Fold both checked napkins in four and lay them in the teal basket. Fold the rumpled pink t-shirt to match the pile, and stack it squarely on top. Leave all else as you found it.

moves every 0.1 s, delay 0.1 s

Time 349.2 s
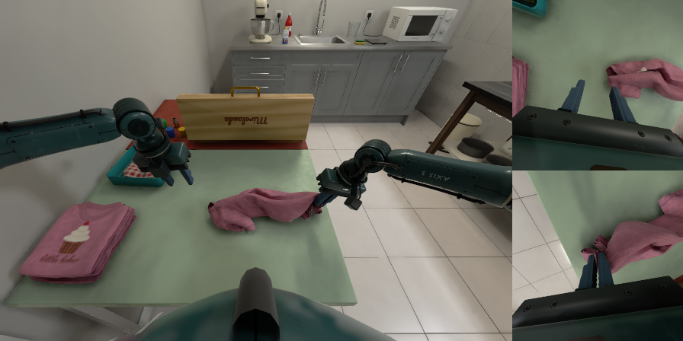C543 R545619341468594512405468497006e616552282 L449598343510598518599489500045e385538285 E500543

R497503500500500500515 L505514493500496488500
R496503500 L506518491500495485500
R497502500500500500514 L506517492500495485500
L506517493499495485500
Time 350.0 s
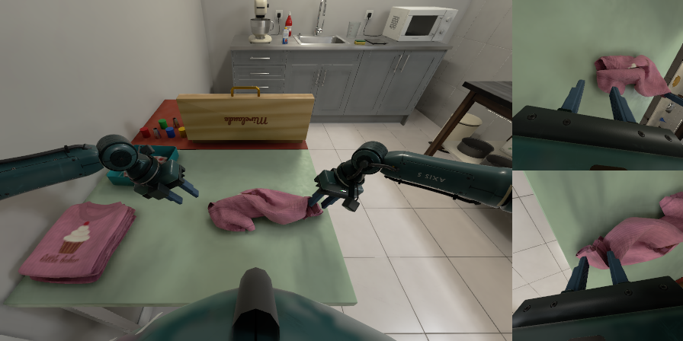C543 R544620341468594512405468494033e616552283 L453610338543588520588454512045e378547274 E500543

R503495499506488498503 L507514497500496485500
R504494498506488498500 L506514497499495485500
R504493497506488499503 L506513497499495485500
R505492497505488499500 L506514498500495484500
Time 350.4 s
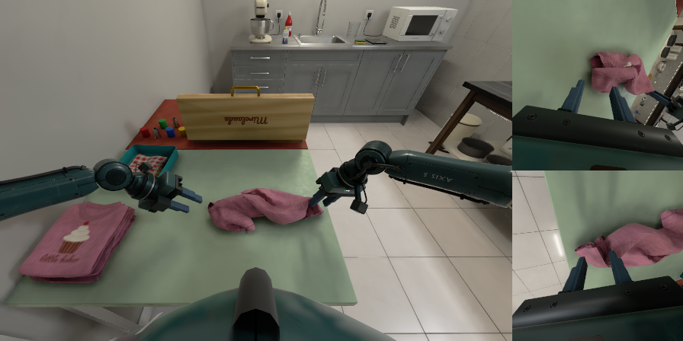C543 R545618341468594514407472475039e617550282 L456616336560577523575437518045e376552269 E500543

R506491497505488498503 L505513500500495486500
R506490496506488498500 L505514500500497491500
R507489495506488499503 L506513501
R508487495505488499500 L507514502
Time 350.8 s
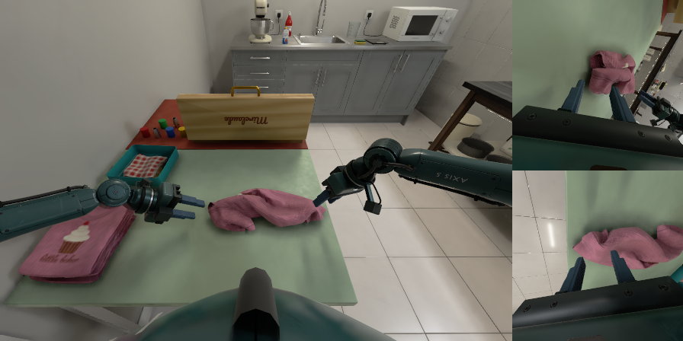C543 R547615339467593516413477457045e620549279 L459621336571565527560424523045e376558266 E500543

R509486495505488498503 L506513503e506504508
R510484495506488498500 L506511502
R510483494506489499503 L507507503
R511482493505489499500 L508504503
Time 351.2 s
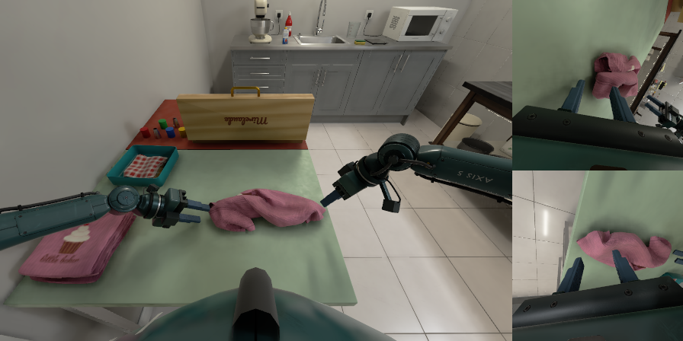C543 R551609337466592518421483440051e623546274 L461627337572564527560423522045e378561268 E500543

R512482493505488498503 L508502503
R513481493505488498500 L509501504
R514479492506488498503 L510500504
R514478492506488499500 L511500504
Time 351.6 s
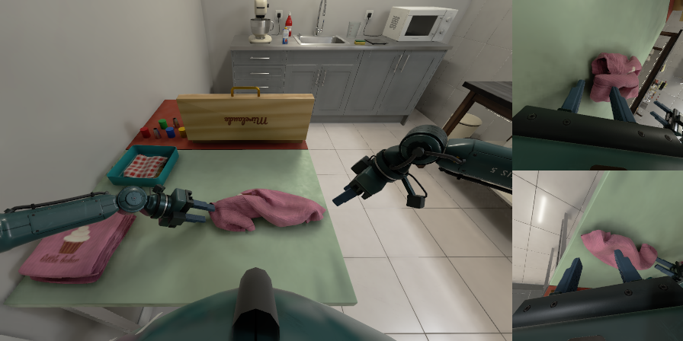C543 R556601334465592520433490427057e627543268 L465628338572564527560423522045e380562271 E500543

R514479492505489499500 L511500504
R509487495503493499500
hold
L500500500
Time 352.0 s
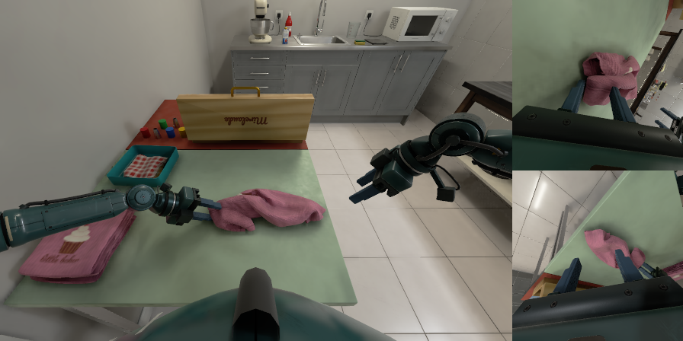C543 R562593331463590521444496417060e630541261 L469628340572564527560423522045e382563274 E500543

hold
hold
R500500500 L501500500500500500494
L501500501
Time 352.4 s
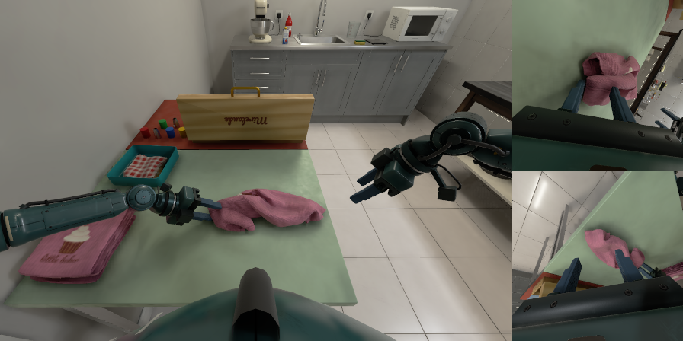C543 R562593331463591521444497417060e630541261 L469628340572564527560423522045e382563274 E500543

L502500501
L502500501
hold
L501500500500500500494
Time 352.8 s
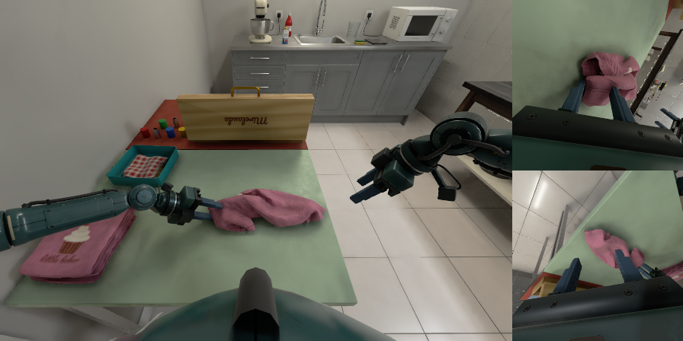C543 R562593331463591521444497417060e630541261 L470628340572564527560423522040e383563275 E500543

hold
L500500500500500500494
hold
L500500500500500500494
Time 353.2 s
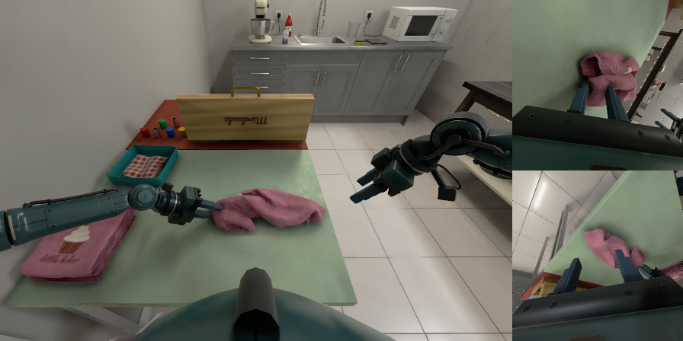C543 R562593331463591521444497417060e630541261 L470628340572564527560423522028e383563275 E500543

hold
L500500500500500500494
hold
L500500500500500500495
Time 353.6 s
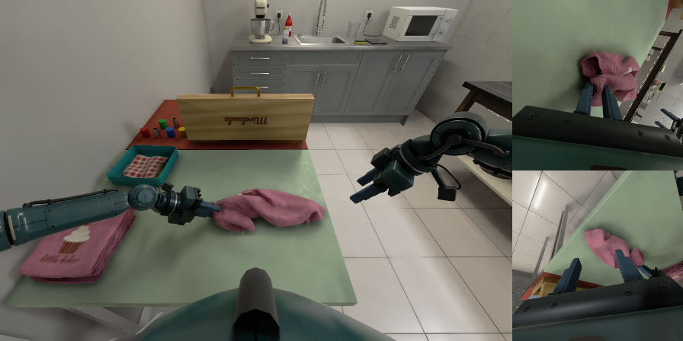C543 R562593331463591521444497417060e630541261 L470628340572564527560423522016e383563275 E500543

hold
L500500500500500500497
hold
L500500500500500500497
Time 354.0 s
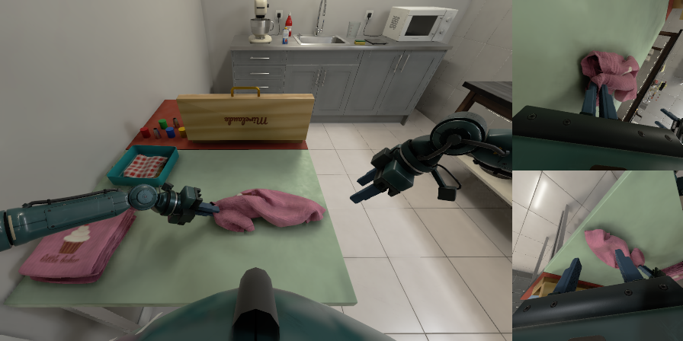C543 R562593331463591521444497417060e630541261 L470628340572564527560423523006e383563275 E500543

hold
hold
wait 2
L500500500500500500504
L501493500501501501500
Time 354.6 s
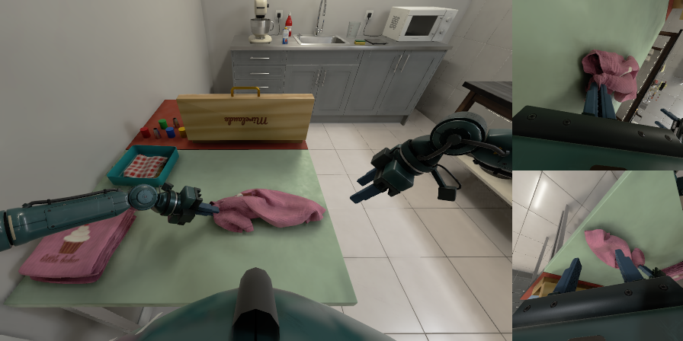C543 R562593331463591521444497417060e630541261 L470628340572564527560423522003e383563275 E500543

L502481501504502503500
L503472502506504505500
L503469503507504506500
L504470503507504506500e496479504
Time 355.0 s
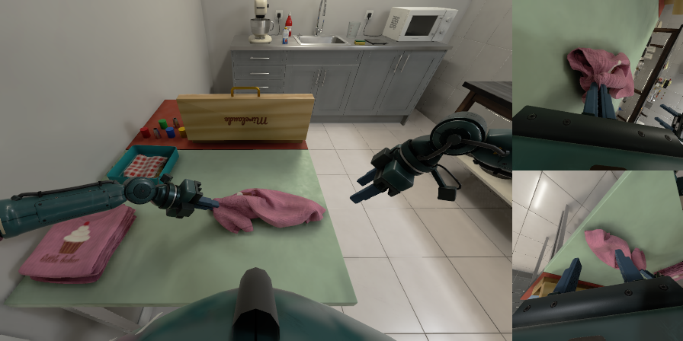C543 R562593331463591521444497417060e630541261 L471620341569566528565425515003e382559275 E500543

L504470502507504505500
L504470502507504505500
L503470503507504505500
L503470503507505505500
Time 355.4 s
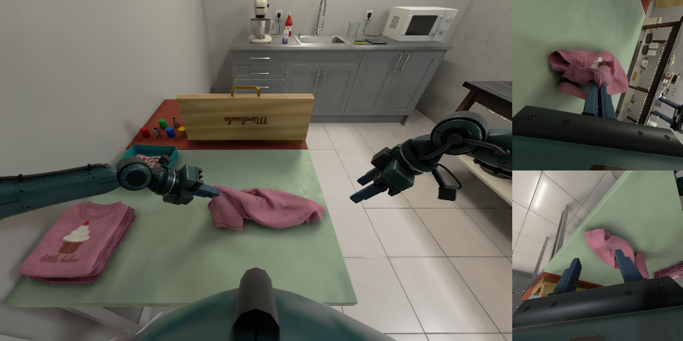C543 R562593331463591521444497417060e630541261 L472607342566569532571430504003e380551277 E500543

L503470502507505506500
L504472502507504506500
L504472502507504505500
L504472502508505505500
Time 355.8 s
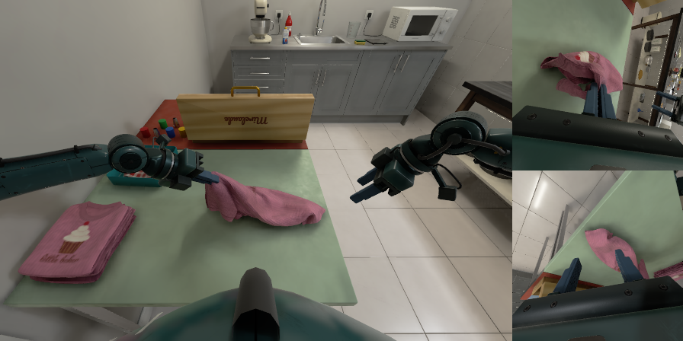C543 R562593331463591521444497417060e630541261 L474595343562570535577436492003e380546278 E500543

L503472502509507506500e502484504
L504472502509509507500e503486505
L503473502509510507500e502487504
L503473502509510507500
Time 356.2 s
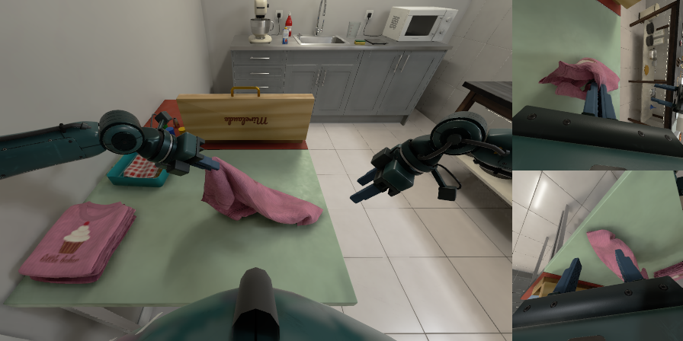C543 R562593331463591521444497417060e630541261 L475583343559571537580446476003e381541279 E500543

L503473502510509507500
L504473502510509507500
L504474501509510507500
L503473502509510507500
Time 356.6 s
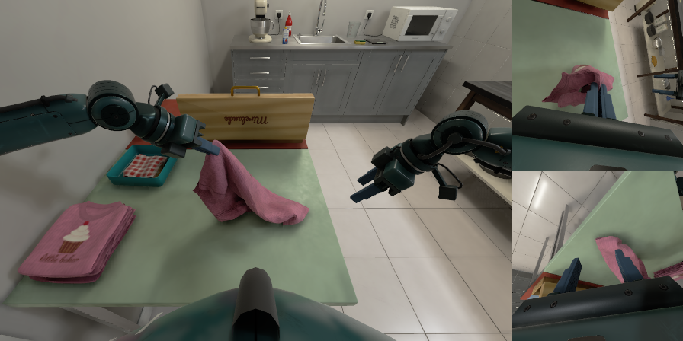C543 R562592331463591521444497417060e630541261 L476571344557572539581459458003e382536281 E500543

L503473502510509507500
L503474502509509507500
L504474502509509507500
L503474502509509507500
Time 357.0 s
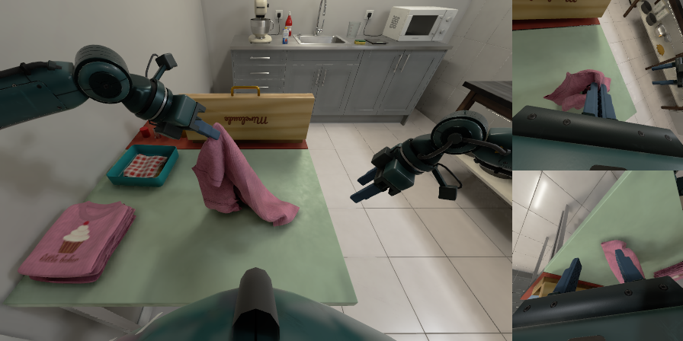C543 R562592331463591521444497417060e630541261 L478560345555573541577474442003e384531282 E500543

L503474501510510507500
L503474502510510506500e504487502
L503474502509509506500
L503475502509509507500
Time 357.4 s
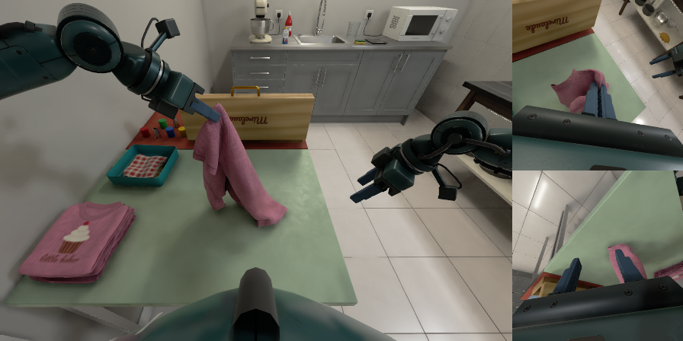C543 R562593331463591521444497417060e630541261 L479549346554572544570490429003e386527284 E500543

L504476501510509507500
L503475502510509507500
L503475502509509507500
L503475502509510507500
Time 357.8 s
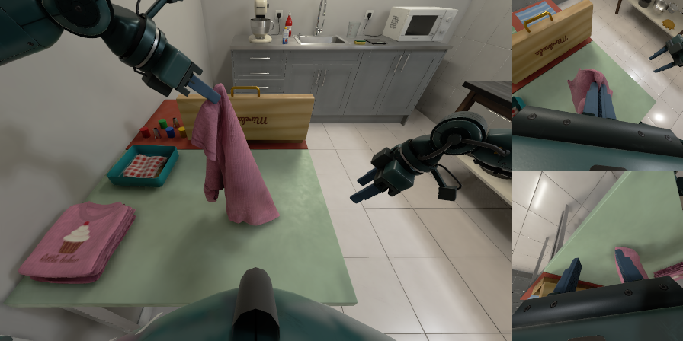C543 R562593331463591521444497417060e630541261 L480539346552571546560507420003e388522285 E500543

L503476501510510507500
L503476501510509507500
L503476502509509507500e506487501
L503476502509509507500
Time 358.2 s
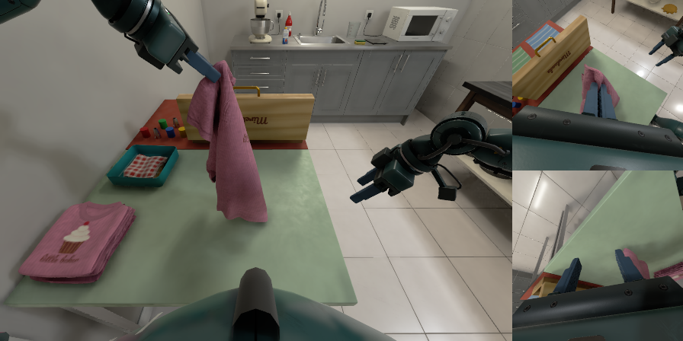C543 R562593331463591521444497417060e630541261 L482529347552570549547524415003e391518287 E500543

L503477501510509507500
L503477501510509507500
L503477502510510506500
L503477502509510506500
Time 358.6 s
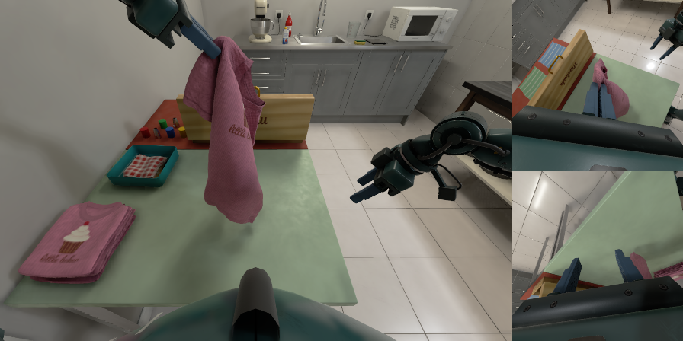C543 R562593331463591521444497417060e630541261 L483518347551569551532541414003e393513287 E500543

L503478501509509507500
L503483500507507506500
L501491500504503503500
hold
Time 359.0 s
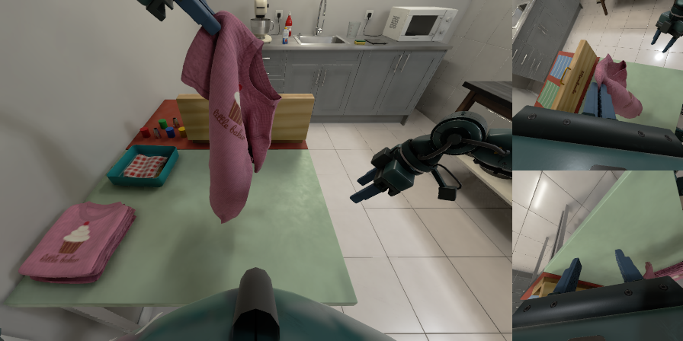C543 R562593331463591521444497417060e630541261 L484511348552567553517552416003e396510288 E500543

hold
hold
hold
hold
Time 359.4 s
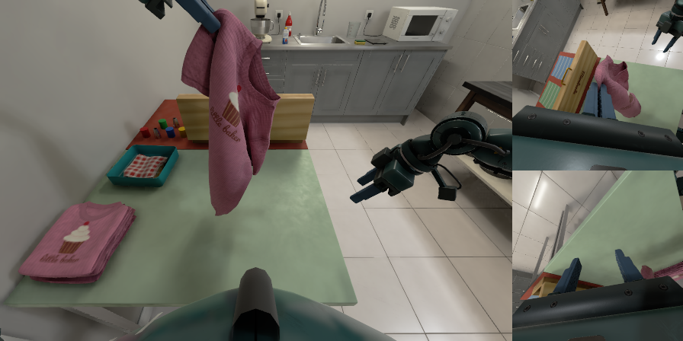C543 R562593331463591521444497417060e630541261 L484510348552567553518553417003e396510288 E500543

hold
hold
hold
hold
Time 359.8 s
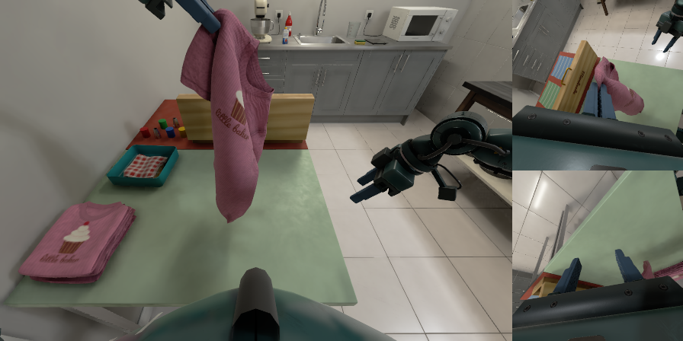C543 R562593331463591521444497417060e630541261 L484510348552567553518552417003e396510288 E500543

hold
hold
hold
hold
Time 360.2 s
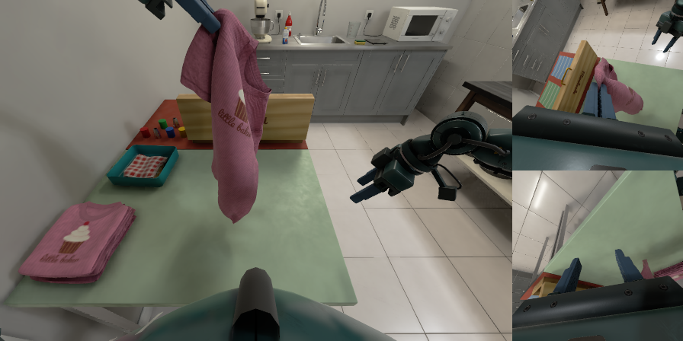C543 R562593331463591521444497417060e630541261 L484510348552567553518552417003e396510288 E500543

R494493503501496504500
R487486506503493509503
R484483508504492511500
R484483508504492511500
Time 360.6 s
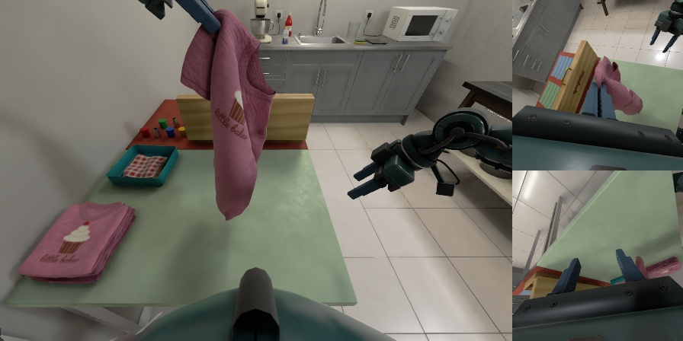C543 R558589333455587521450494414063e630541261 L484510348552567553518552417003e396510288 E500543

R484483507504491511500
R484483507504491511500
R484483507504491511500 L500500500500501500500
R485483507504492511503
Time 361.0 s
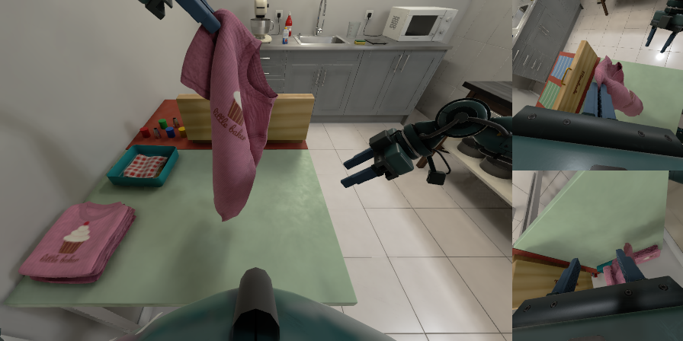C543 R551582336439577518463492408063e629542263 L484510348552567553518552417003e396510288 E500543

R485483507504492511500
R484483507504492511500
R484483507504492511500
R484483507504491511500e494502512
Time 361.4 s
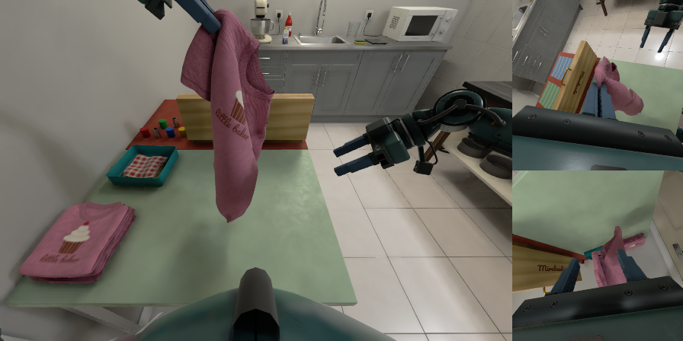C543 R545575339425565514475493403066e627543267 L484510348552567553517552417003e396510288 E500543

R485484507504491511500
R485483507504492511503
R485483507504492511500
R484483507504492511500
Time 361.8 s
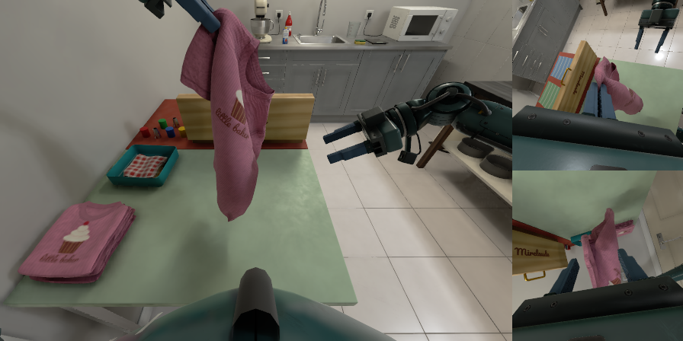C543 R538567342415551508488495401069e625545272 L484510348552567553517552417003e396510288 E500543

R484483507504491511500
R485484507504492510500
R491490504502495506500
hold
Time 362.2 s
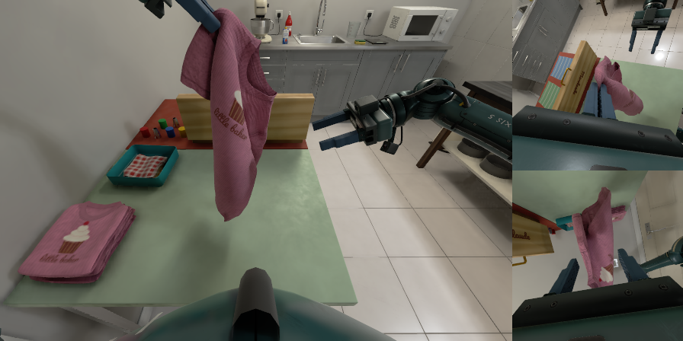C543 R532560345408538499501500400069e620548278 L484510348552567553517552417003e396510288 E500543

R500499500
hold
hold
hold
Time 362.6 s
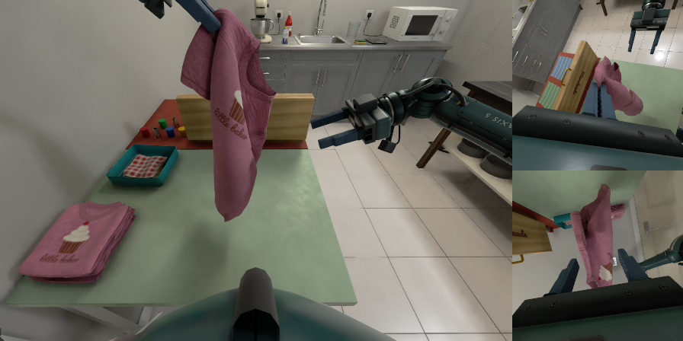C543 R531560345407538499501500400069e619548279 L484510348552567553517552417003e396510288 E500543

hold
hold
hold
hold
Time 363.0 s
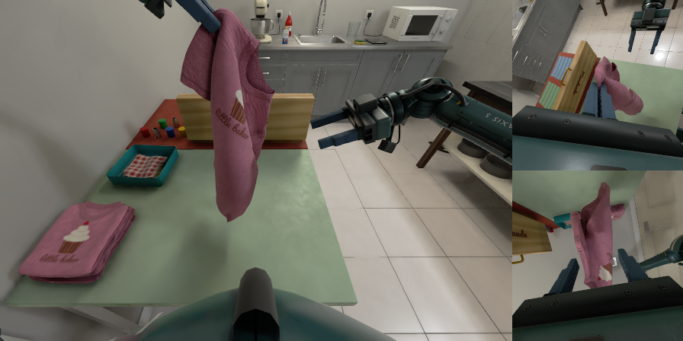C543 R531560345407538499501500400069e619548279 L484510348552567553517552417003e396510288 E500543

hold
R490502509500500502500
R480504517500500504497
R475506520500500505500
R476505519500500505500
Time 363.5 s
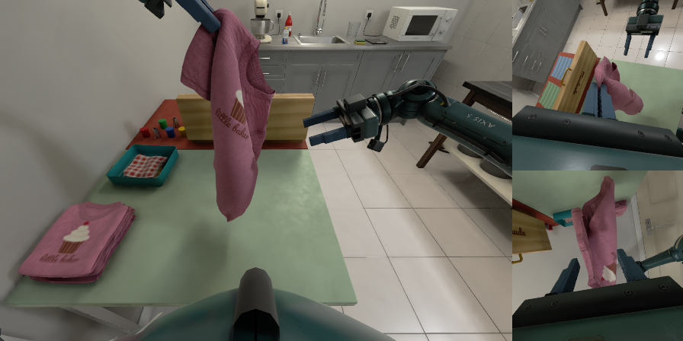C543 R526561349406534498502500400066e616550283 L484510348552567553517552417003e396510288 E500543

R478505516500500505500
R479504514500501505496
R480504511500501505500
R481504507500500504500
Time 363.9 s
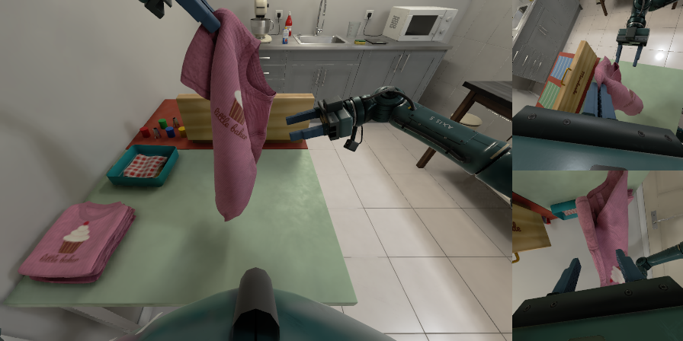C543 R516563356404527499501500400062e608554290 L484510348552567553517552417003e396510288 E500543

R482504504500500503500
R482504502
R483504501
R484504500500500500497
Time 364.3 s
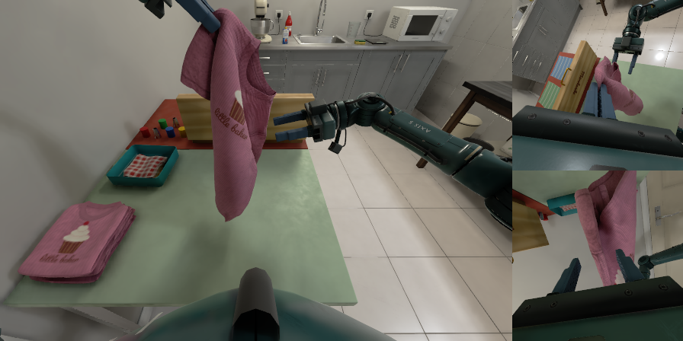C543 R509565357403524499501500400062e603557293 L484510348552567553517552417003e396510288 E500543

R484504501
R485504500
R486503500
R488503500e495497504
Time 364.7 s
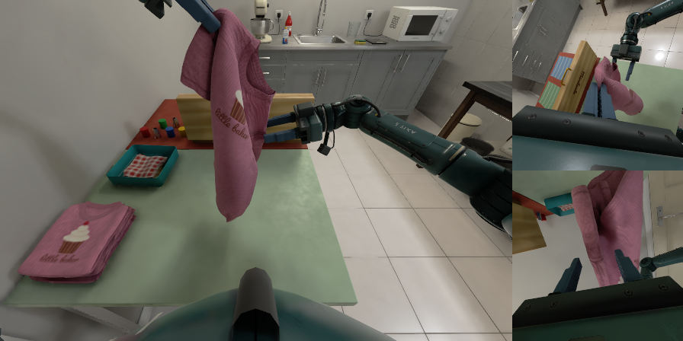C543 R502566357403524499501500400059e600558295 L484510348552567553517552417003e396510288 E500543

R492502500e497496503
Re499499501
hold
hold
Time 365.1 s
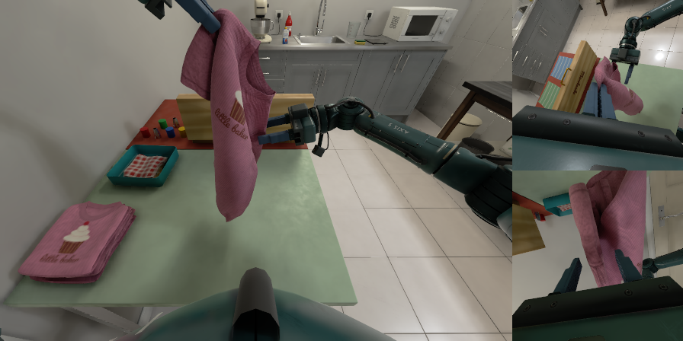C543 R499567357403524499501500400059e598558297 L484510348552567553517552417003e396510288 E500543

hold
hold
R500500500500500500494
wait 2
R500500500500500500494
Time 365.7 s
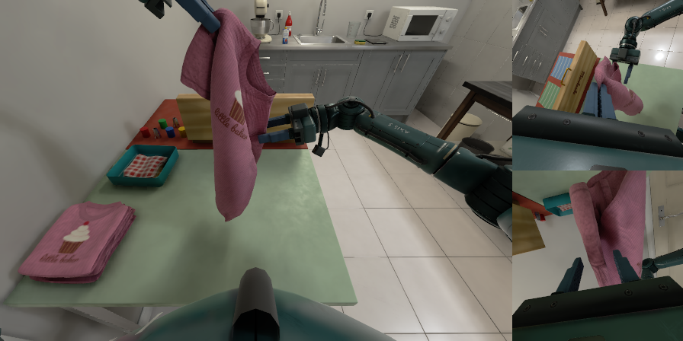C543 R499567357403524499501500400053e598558297 L484510348552567553517552417003e396510288 E500543

hold
R500500500500500500494
hold
R500500500500500500494
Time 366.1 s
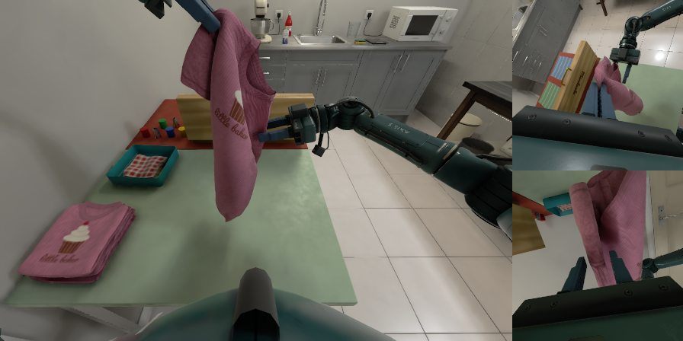C543 R499567357403524499501500400041e598558297 L484510348552567553517552417003e396510288 E500543

hold
R500500500500500500494
hold
R500500500500500500494
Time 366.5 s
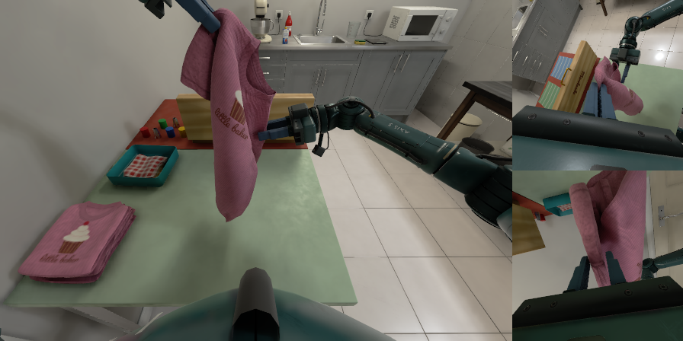C543 R499567357403524499501500400029e598558297 L484510348552567553517552417003e396510288 E500543

hold
R500500500500500500494
hold
R500500500500500500494
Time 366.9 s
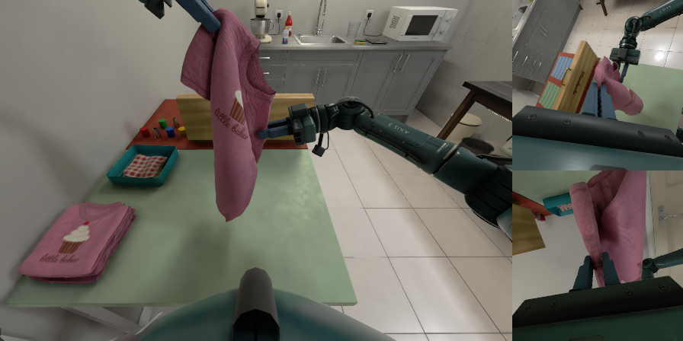C543 R499567357403524499501500400017e598558297 L484510348552567553517552417003e396510288 E500543

hold
R500500500500500500497
hold
R500500500500500500497
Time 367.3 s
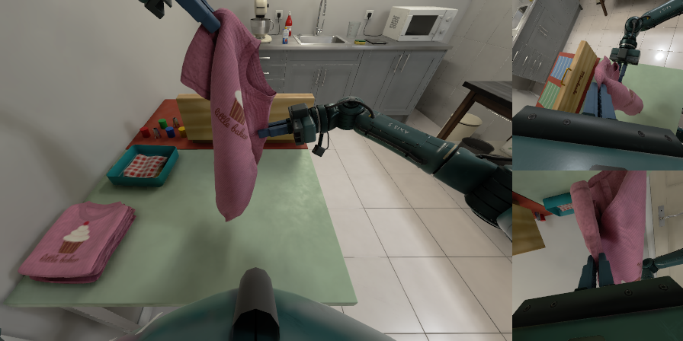C543 R499567357403524499501500400006e598558297 L484510348552567553517552417003e396510288 E500543

hold
hold
hold
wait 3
R502498501502501498500 L499499502
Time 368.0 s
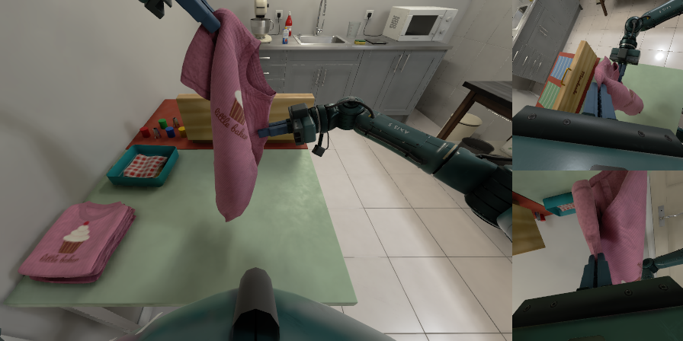C543 R499567357403524499501500400003e598558297 L484510348552567553517552417003e396510288 E500543

R504496503503502496500 L496498503501500501500
R506494504503502494500 L494497504501500502500
R507493504504502493500 L493497504501499503500
R508492504504503493500 L492498505
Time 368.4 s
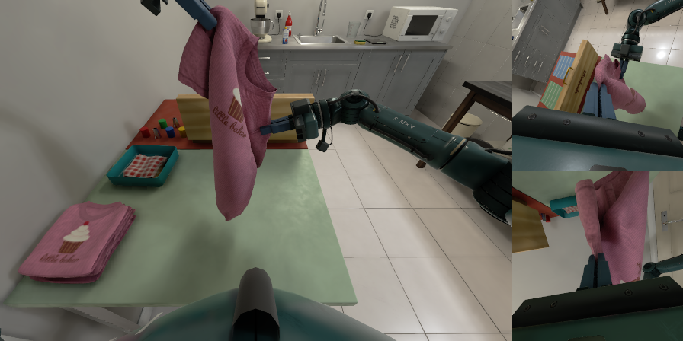C543 R501565358405530502499504400003e599555297 L482509349551567554516553417003e396510288 E500543

R509491505505503492500 L491498506501500503500e499496497
R509490505506503491500 L490497507501500503500
R510488506506503490500 L489497507501499503500
R511486506506504490500 L488499508501499503500
